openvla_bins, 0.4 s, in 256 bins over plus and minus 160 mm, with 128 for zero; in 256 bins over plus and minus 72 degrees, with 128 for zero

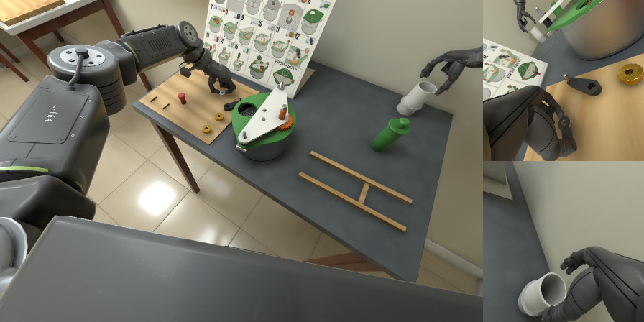R 554 -228 562, 0 49 87, -3 -87 49, 63, tips 13 2 104, 20 77 106, 5 77 105, -9 33 55, -18 33 50. L -66 -237 681, 0 49 87, -100 0 0, 9, tips 14 -25 90, 15 -55 91, 6 -37 54, -8 -34 49, -18 -33 44. Base. Head 10 60. Camera 486, 0 -50 -87

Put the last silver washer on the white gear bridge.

128 128 128 128 128 128 199 128 128 128 128 128 128 128 128 128 128 128 128 128 128 128 135 128 76 128 128 128 0 128 127 128 128 128 128 128 128 127 128 127 127 128 127 127 128 128 128 128 128
